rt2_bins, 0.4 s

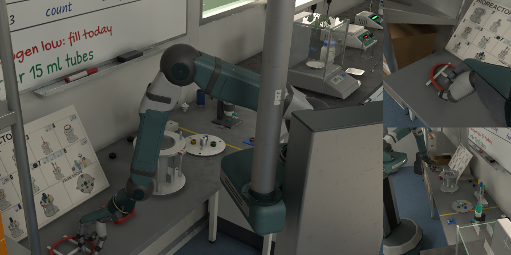R 209 537 33, -25 23 -94, 68 73 0, 12, tips 15 28 124, 16 66 125, 7 44 74. Base. Camera -896 620 956, 85 -28 -45, -30 -95 2

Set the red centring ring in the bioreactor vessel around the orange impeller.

0 128 129 117 128 128 129 223 128 128 128 128 128 128 128 128 128 128 128 128
